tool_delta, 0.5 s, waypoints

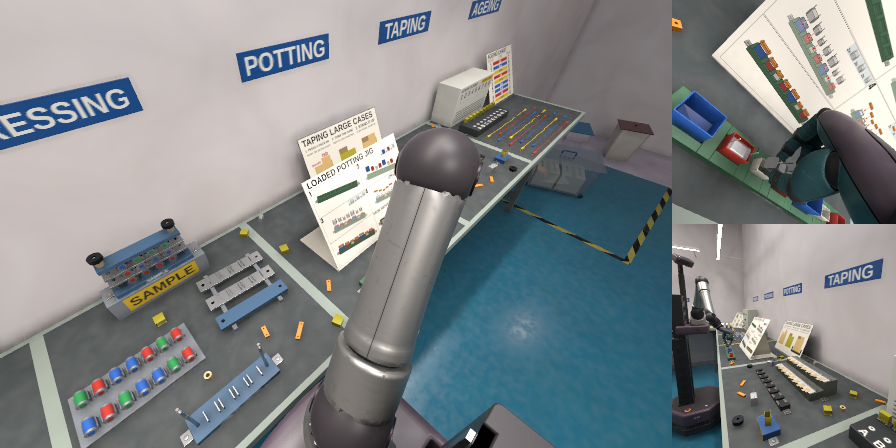R 183 694 594, 18 97 16, -68 1 73, 3, tips 15 33 125, 16 59 126, 7 44 69, -10 41 61, -21 40 55. Base. Head -45 44. Camera 759, 0 70 72, 100 0 0

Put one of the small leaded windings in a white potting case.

R501499506502500502497t502506498i501495498m500500500r500500500l500500500 B500500500
